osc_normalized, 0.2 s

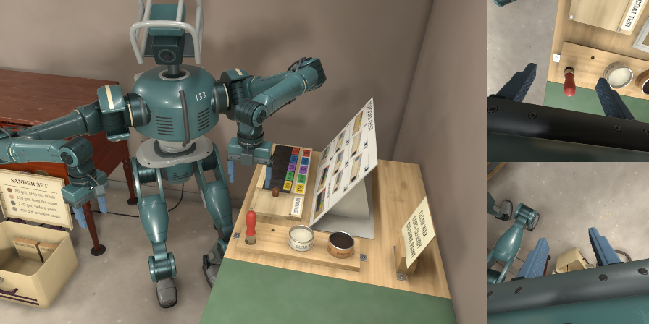R 369 -321 113, -1 -1 -100, 62 -79 0, 60. L 457 102 186, 0 0 -100, 56 83 0, 90. Base. Camera 1275 -233 845, -77 30 -56, 36 93 1

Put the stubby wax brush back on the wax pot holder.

done
